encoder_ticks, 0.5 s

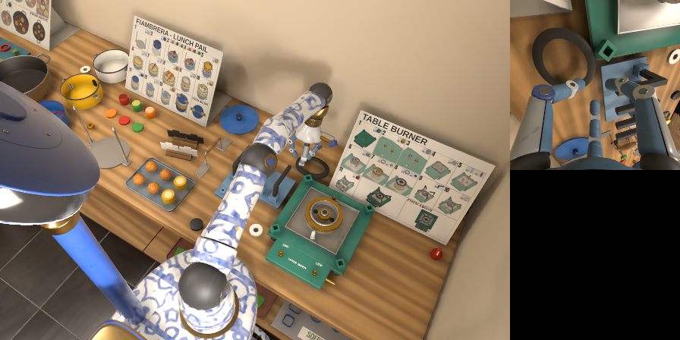R joints -13 73 -39 32 36 97 -150, 646 38 961, -26 0 -97, -78 59 21, 36, tips 0 -26 146, 22 13 146, -23 13 146. Torso joints 584. Base. Camera -162 -278 2079, 49 31 -81, 54 -84 1
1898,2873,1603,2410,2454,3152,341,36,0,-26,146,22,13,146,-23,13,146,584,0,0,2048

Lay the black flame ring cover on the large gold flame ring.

1895,2892,1615,2425,2449,3120,316,36,0,-26,147,23,13,147,-23,13,146,585,0,0,2048
